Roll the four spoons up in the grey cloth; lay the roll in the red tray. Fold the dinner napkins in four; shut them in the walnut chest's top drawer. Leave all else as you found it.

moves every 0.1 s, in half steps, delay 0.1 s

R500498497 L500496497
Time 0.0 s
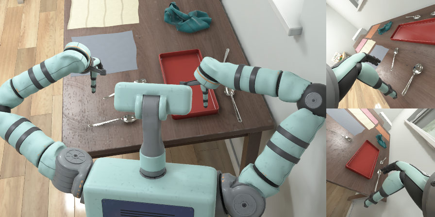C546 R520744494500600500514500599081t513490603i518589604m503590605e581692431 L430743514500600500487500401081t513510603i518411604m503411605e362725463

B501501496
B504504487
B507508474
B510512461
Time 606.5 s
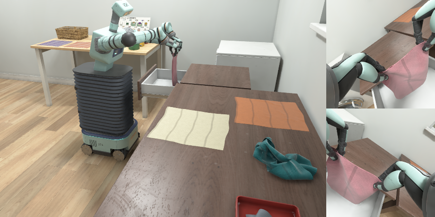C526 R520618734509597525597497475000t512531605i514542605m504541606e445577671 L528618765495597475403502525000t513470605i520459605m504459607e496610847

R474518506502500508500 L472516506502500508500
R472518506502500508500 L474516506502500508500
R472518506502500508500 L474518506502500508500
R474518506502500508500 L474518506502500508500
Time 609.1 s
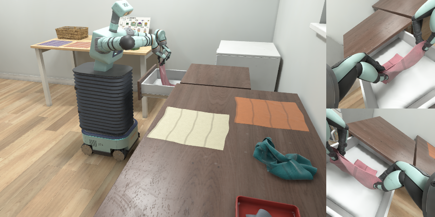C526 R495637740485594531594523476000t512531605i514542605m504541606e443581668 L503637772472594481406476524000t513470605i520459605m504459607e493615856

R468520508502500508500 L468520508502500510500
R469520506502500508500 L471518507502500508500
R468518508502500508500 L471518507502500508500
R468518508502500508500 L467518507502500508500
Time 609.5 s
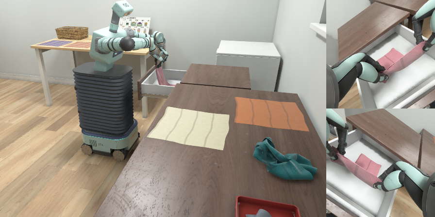C526 R489642742478592532592530476000t512531605i514542605m504541606e443583667 L497642773465592482408470523000t513470605i520459605m504459607e492617858

R468518508502498508500 L467516507502500508500
R468516508502500510500 L468516508502500508500
R467516507502500510500 L468516508502500508500
R466516509501500507500 L466516509502500508500e493516505
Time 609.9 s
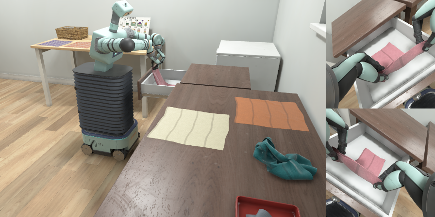C526 R482647744472590534590537477000t512531605i514542605m504541606e443585667 L490647775460590484410464523000t513470605i520459605m504459607e491618859

R466514509501500507500 L466514509502500508500
R467514507502500508500 L466514509502500508500
R466514509502500508500 L467516507502500508500
R468514508502500508500 L467514507501500507500
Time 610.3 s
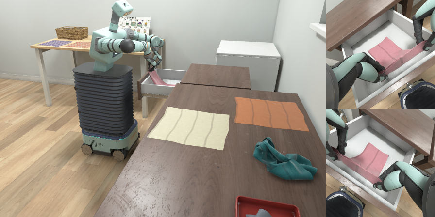C526 R474650746467588535588542477000t512531605i514542605m504541606e443586667 L482651777455588485412458522000t513470605i520459605m504459607e490620861

R471512507 L471510507501502507500
R474510506502500505500 L477508506502500505500
R482506504 L482506504502500505500
R487502502501500503500 L487502502
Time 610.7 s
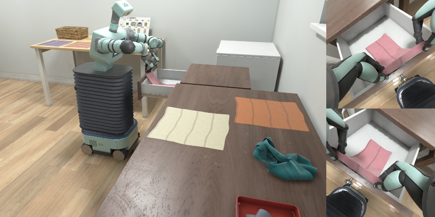C526 R469654747463586536586546478000t512531605i514542605m504541606e444588667 L476653778451586486414454522000t513470605i520459605m504459607e489622862

L493500501
R497498501
hold
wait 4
R502498501 L502498501
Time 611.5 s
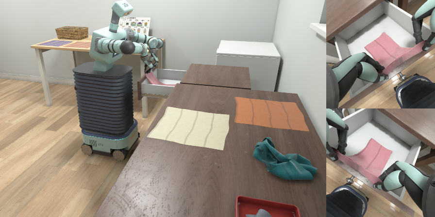C526 R468654747463585537585547478000t512531605i514542605m504541606e444588667 L475654778449585486415453522000t513470605i520459605m504459607e489622862

R509498500 L509498500
R516500500 L516498500e496512500
R522500501 L522500501
R530502500 L530502500
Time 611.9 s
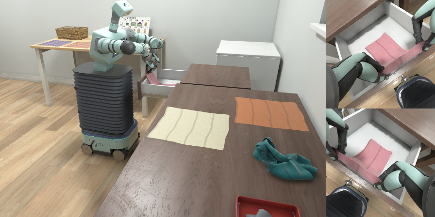C526 R471654747462585537585547478000t512531605i514542605m504541606e444589667 L478654778449585486415453522000t513470605i520459605m504459607e488623862

R532504499 L535504498
R533506497 L533506497
R534508496 L531508496
R532512495 L531512496
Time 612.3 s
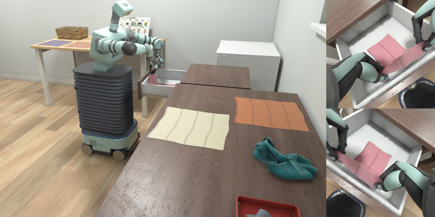C526 R478656747462585537585547478000t512531605i514542605m504541606e446591669 L486656778449585486415453522000t513470605i520459605m504459607e488625862

R528516494500500500500 L530516495500500500500
R528520494 L529520493
R529520493500500500500 L527520492500500500500e495526484
R527520492 L527520492
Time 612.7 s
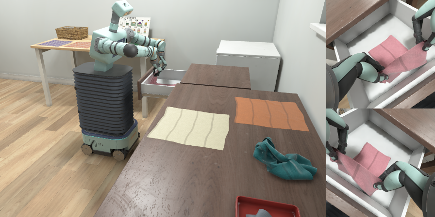C526 R485660746462585537585548478000t512531605i514542605m504541606e447594670 L493660777449585487415452522000t513470605i520459605m504459607e487628861

R527522492502500501500 L527520492500498500500
R527520492 L527520492
R526520494500500500500 L528520494502500501500
R528522494499500502500 L526520494
